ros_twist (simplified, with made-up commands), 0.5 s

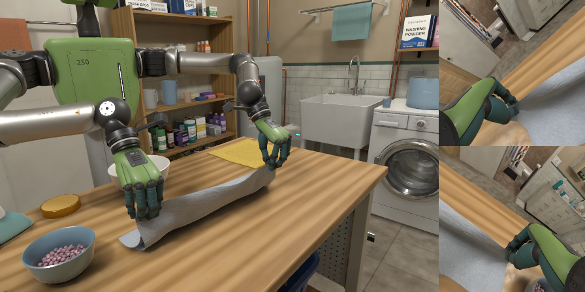R 635 -57 89, -1 0 -100, 100 7 -1, 0, tips 15 35 125, 21 49 125, 4 50 125, -12 47 122, -27 49 110. L 617 309 89, -1 0 -100, -100 -6 1, 0, tips 16 -35 124, 21 -50 125, 6 -50 125, -13 -47 122, -28 -49 109. Camera 1137 -222 390, -79 54 -31, 57 82 -4

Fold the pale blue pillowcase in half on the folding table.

right_twist: {linear: {x: 0.086, y: 0.008, z: -0.105}, angular: {x: 0.00, y: 0.00, z: 0.00}}
right_gripper: {position: 0.000}
right_thumb: {thumb_x: 0.000, thumb_y: 0.000, thumb_z: 0.000}
right_index: {index_x: 0.000, index_y: 0.000, index_z: 0.000}
right_middle: {middle_x: 0.000, middle_y: 0.000, middle_z: 0.000}
right_ring: {ring_x: 0.000, ring_y: 0.000, ring_z: 0.000}
right_little: {little_x: 0.000, little_y: 0.000, little_z: 0.000}
left_twist: {linear: {x: 0.111, y: 0.008, z: -0.104}, angular: {x: 0.00, y: 0.00, z: 0.00}}
left_gripper: {position: 0.000}
left_thumb: {thumb_x: 0.000, thumb_y: 0.000, thumb_z: 0.000}
left_index: {index_x: 0.000, index_y: 0.000, index_z: 0.000}
left_middle: {middle_x: 0.000, middle_y: 0.000, middle_z: 0.000}
left_ring: {ring_x: 0.000, ring_y: 0.000, ring_z: 0.000}
left_little: {little_x: 0.000, little_y: 0.000, little_z: 0.000}
